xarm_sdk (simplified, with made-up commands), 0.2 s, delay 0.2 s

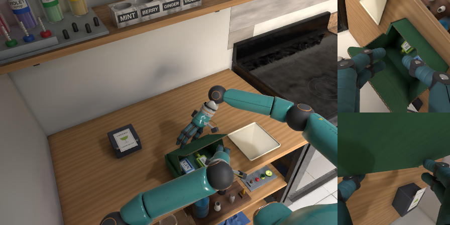R 600 0 976, -2 63 -77, -30 73 61, 90, tips 0 -55 146, 12 53 147, -12 53 147. L 408 -8 1064, 56 -45 -70, -32 66 -68, 25, tips 0 22 145, 12 -21 147, -12 -20 146. Base. Camera -3 349 1799, 66 -31 -68, -49 -87 -8
right.set_servo_cartesian([599.5, -0.5, 976.3, 141.8, 10.1, -165.4])
right.set_gripper_position(609)
right.move_thumb(0.0, -54.6, 145.6)
right.move_index(11.5, 53.0, 146.7)
right.move_middle(-11.5, 52.7, 146.6)
left.set_servo_cartesian([407.7, -7.8, 1064.0, -135.9, 12.9, -141.8])
left.set_gripper_position(171)
left.move_thumb(0.0, 22.0, 145.2)
left.move_index(11.5, -20.6, 146.6)
left.move_middle(-11.5, -20.3, 146.2)
base.move(0.0, 0.0, 0.0)

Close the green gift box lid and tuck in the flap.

right.set_servo_cartesian([599.3, -0.2, 975.8, 142.0, 10.2, -165.3])
right.set_gripper_position(608)
right.move_thumb(0.0, -54.1, 145.6)
right.move_index(11.5, 52.3, 146.9)
right.move_middle(-11.5, 52.9, 146.5)
left.set_servo_cartesian([422.0, 3.7, 1124.7, -127.5, -12.3, -134.9])
left.set_gripper_position(172)
left.move_thumb(0.0, 21.2, 144.9)
left.move_index(11.5, -20.7, 146.6)
left.move_middle(-11.5, -20.4, 146.1)
base.move(0.2, 0.1, 0.0)
